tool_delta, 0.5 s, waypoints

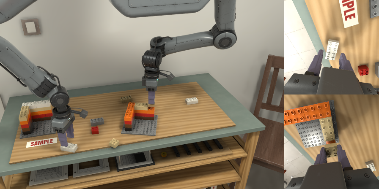R 39 661 1089, 0 100 0, 11 0 99, 31. L -322 723 874, 0 100 0, 24 0 97, 46. Base. Camera 787, -1 50 86, 100 1 0

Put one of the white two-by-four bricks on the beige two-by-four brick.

R504498527500500501470 L500500530500500500500 B500500500
